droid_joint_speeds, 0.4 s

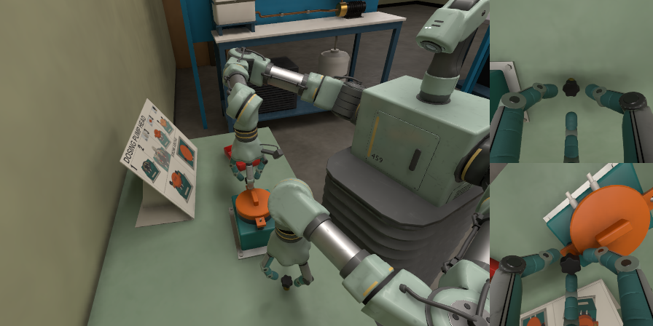R joints 114 51 -105 123 -108 103 -148, 405 -232 144, 1 0 -100, 100 10 1, 37, tips 0 -27 146, 23 13 146, -23 14 146. L joints 84 19 -80 104 -136 122 143, 457 37 72, 0 0 -100, -20 98 0, 44, tips 0 30 147, 26 -15 147, -26 -15 147. Torso joints 297. Base. Camera 679 316 669, -35 -72 -60, -88 48 -7

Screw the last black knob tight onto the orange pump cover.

[0.00, 0.00, 0.00, 0.00, 0.00, 0.00, 0.00, 0.92, 0.000, 0.028, 0.000, -0.025, -0.012, 0.000, 0.026, -0.014, 0.000, 0.00, 0.00, 0.00, 0.00, 0.00, 0.00, 0.00, 0.69, 0.000, 0.000, 0.000, 0.000, 0.000, 0.000, 0.000, 0.000, 0.000, 0.000, 0.000, 0.000, 0.000]
